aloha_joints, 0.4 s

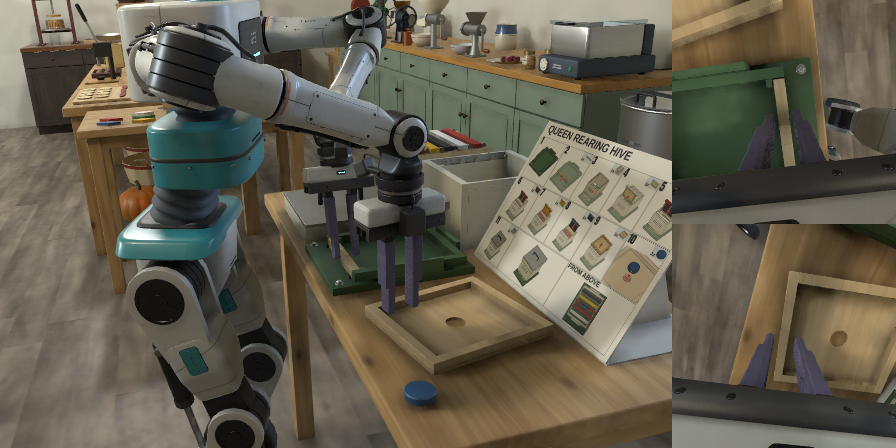R joints 104 68 -125 104 -90 68 -87, 423 -382 74, 0 0 -100, 86 51 0, 30. L joints 93 -5 -116 102 -103 53 43, 322 -122 47, 8 -22 -97, -93 -36 0, 27. Torso joints 380. Base. Camera 413 -1253 529, -9 93 -35, 100 8 -4
[1.631, -0.082, -2.031, 1.784, -1.794, 0.917, 0.755, 0.21, 1.816, 1.180, -2.175, 1.807, -1.567, 1.183, -1.512, 0.24, 0.380, 0.000, 0.000, 0.000]

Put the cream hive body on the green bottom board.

[1.785, -0.004, -1.919, 1.873, -1.632, 1.052, 0.908, 0.25, 1.814, 1.179, -2.176, 1.806, -1.568, 1.181, -1.511, 0.24, 0.381, 0.000, 0.000, 0.000]
